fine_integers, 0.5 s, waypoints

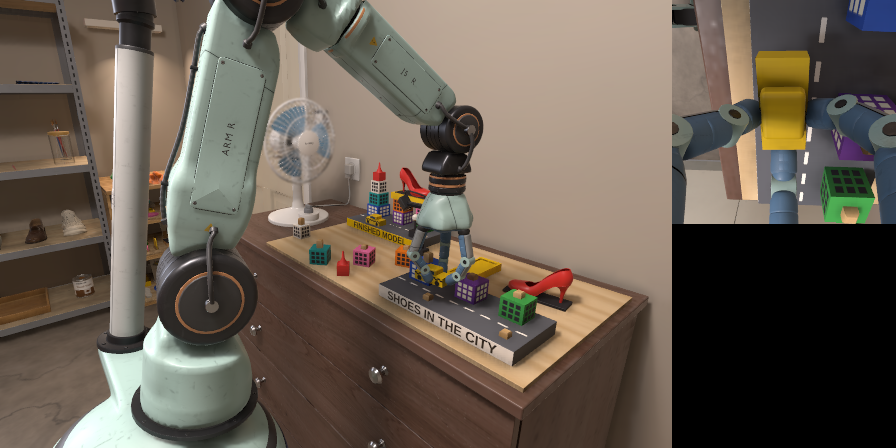R 348 -89 977, -1 -1 -100, 88 -47 0, 26, tips 0 -23 146, 19 11 146, -16 9 145. Base. Camera -187 -481 1275, 58 76 -30, 79 -61 -1
34756,-8902,97694,26913,16077,-258,2607,0,-2251,14594,1925,1058,14601,-1619,920,14514,0,0,0

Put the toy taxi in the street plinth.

34739,-9496,96510,27055,15716,-336,1110,100,-853,13993,520,-334,13798,-715,328,14113,4,8,0
